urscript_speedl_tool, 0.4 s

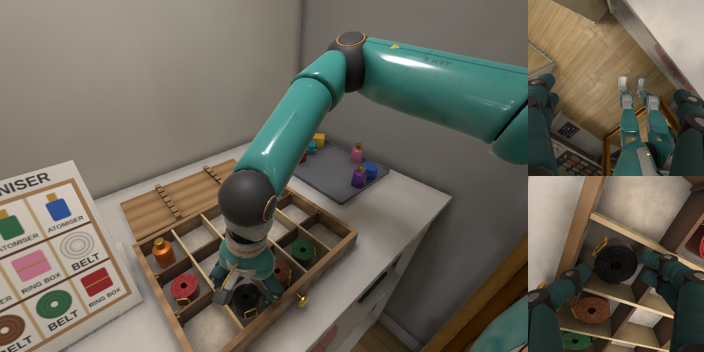R -41 430 234, -7 100 3, -93 -7 35, 55, tips 0 -37 146, 12 35 147, -12 36 147. L -155 264 -150, -1 100 0, 17 0 99, 126, tips 0 75 145, 12 -74 147, -12 -74 147. Base. Camera 1323, -1 58 81, 100 2 0

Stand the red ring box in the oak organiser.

speedl(in_tool([-0.103, 0.015, -0.120, 0.00, 0.02, -0.19]), a=5) # right
rq_move(142) # right
set_thumb([0.000, 0.000, 0.000]) # right
set_index([0.000, 0.000, 0.000]) # right
set_middle([0.000, 0.000, 0.000]) # right
speedl(in_tool([0.000, 0.000, 0.000, 0.00, 0.00, 0.00]), a=5) # left
rq_move(0) # left
set_thumb([0.000, 0.000, 0.000]) # left
set_index([0.000, 0.000, 0.000]) # left
set_middle([0.000, 0.000, 0.000]) # left
set_base([0.000, 0.000, 0.000])
